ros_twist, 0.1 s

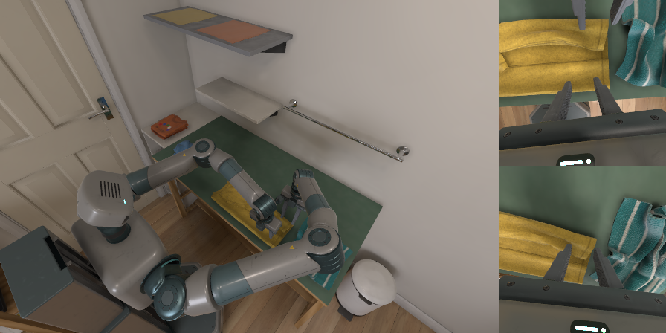R 613 -287 61, -17 0 -99, 8 -100 -1, 47. L 490 -251 59, 16 1 -99, 7 -100 0, 47. Base. Camera 75 -496 995, 52 44 -73, 66 -75 2

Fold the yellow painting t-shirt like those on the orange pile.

right_twist: {linear: {x: -0.014, y: 0.007, z: -0.048}, angular: {x: -0.02, y: 0.00, z: -0.17}}
right_gripper: {position: 0.047}
left_twist: {linear: {x: 0.004, y: -0.072, z: -0.049}, angular: {x: 0.01, y: -0.02, z: -0.19}}
left_gripper: {position: 0.047}
cmd_vel: {linear: {x: 0.000, y: 0.000}, angular: {z: 0.00}}
